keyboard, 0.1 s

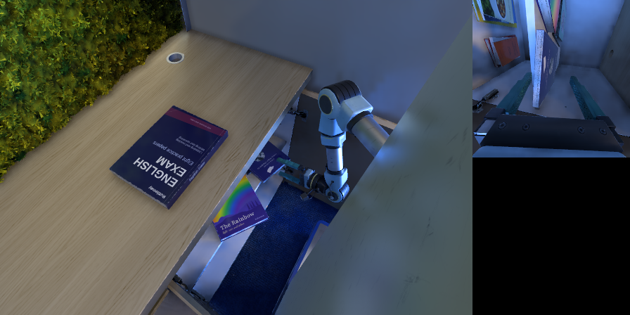R 137 977 595, -78 22 58, -16 -98 15, 80. Camera 1028, -4 83 55, 100 5 0

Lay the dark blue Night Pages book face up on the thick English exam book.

> a4 f8 w6 i1 q1 j1
